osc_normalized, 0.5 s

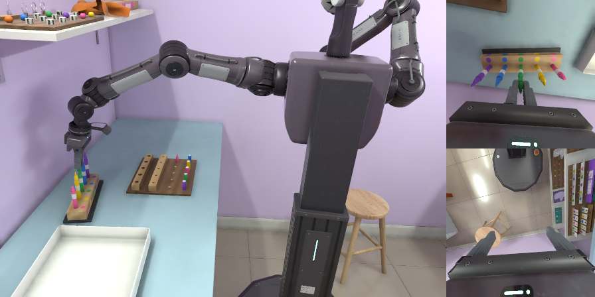R 375 -3 243, 0 0 -100, 0 100 0, 110. L -94 835 154, -3 15 -99, -98 -19 0, 11. Base. Camera -1087 207 730, 90 11 -42, 14 -99 5

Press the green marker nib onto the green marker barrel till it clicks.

[0.000, 0.000, 0.000, 0.000, 0.000, 0.000, -1.00, 0.000, 0.001, -0.100, 0.000, 0.000, 0.000, 1.00, 0.000, 0.000, 0.000]
